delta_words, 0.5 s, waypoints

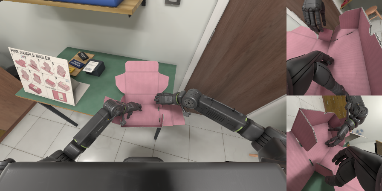R 112 569 340, -4 85 52, -100 -3 -4, 40, tips 13 13 104, 18 65 105, 3 66 105, -11 66 102, -23 68 92. L -56 645 294, 2 100 2, -82 3 -57, 81, tips 13 10 103, 18 -88 105, 3 -86 104, -11 -90 102, -24 -88 86. Base. Head 0 56. Camera 1438, 0 83 56, 100 0 0

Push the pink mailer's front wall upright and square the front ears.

R left 1 down 26 away 2 tipaway 0 close 13t500507500i500494500m500492500r500492500l500493500 L left 2 down 10 near 2 tipnear 1 tipleft 1 close 12t500491502i500498500m501511503l500500500 B500500500
